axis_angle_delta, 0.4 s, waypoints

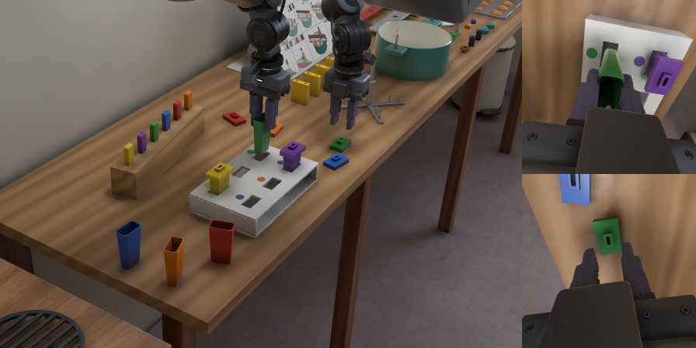R 232 -232 69, 0 0 -100, 100 1 0, 30. L 330 -18 136, 1 0 -100, -100 6 -1, 25. Base. Camera -379 1350 969, 39 -75 -53, -88 -48 4

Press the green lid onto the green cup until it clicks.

right position: 0.0 0.0 -1.7; rotation: -0.28 0.33 -0.90 1.1
left position: 0.1 0.0 -2.1; rotation: -0.30 0.36 0.88 1.0; gripper: 2.3
base: 0.0 0.0 0.0
